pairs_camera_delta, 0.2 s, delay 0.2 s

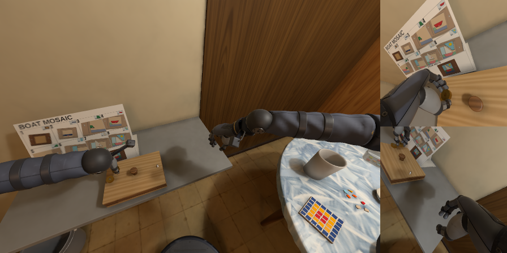R 121 86 557, 0 73 68, -72 -47 51, 21, tips 15 29 124, 24 65 125, 6 64 125, -10 40 66, -22 39 60. L -329 184 555, 0 74 68, 71 48 -51, 22, tips 15 -26 124, 23 -63 125, 6 -63 125, -10 -43 56, -22 -42 51. Base. Camera 615, 0 -73 -68

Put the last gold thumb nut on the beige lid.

R: position x=+0 y=+0 z=+0 grip=+1 thumb thumb_x=+0 thumb_y=+0 thumb_z=+0 index index_x=+0 index_y=+0 index_z=+0 middle middle_x=+0 middle_y=+1 middle_z=+0 little little_x=+0 little_y=+0 little_z=+0 | L: position x=+112 y=-18 z=+20 rotation rx=-0.1 ry=+12.6 rz=+11.5 grip=-15 thumb thumb_x=+0 thumb_y=-12 thumb_z=-3 index index_x=+0 index_y=+5 index_z=-2 middle middle_x=+0 middle_y=+6 middle_z=-2 ring ring_x=+0 ring_y=+1 ring_z=+0 little little_x=+1 little_y=+1 little_z=+0 | base forward=+0 left=+0 turn_left=+0.0
